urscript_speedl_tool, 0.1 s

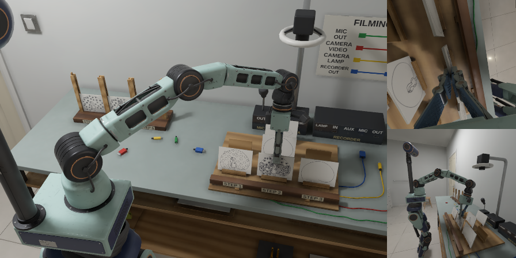R 244 923 1014, -6 97 -25, -27 -25 -93, 4. Base. Camera 1021, -3 61 79, 100 5 0

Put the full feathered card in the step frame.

speedl(in_tool([0.001, 0.033, -0.126, 0.18, 0.05, 0.01]), a=5)
rq_move(254)
set_base([0.000, 0.000, 0.00])
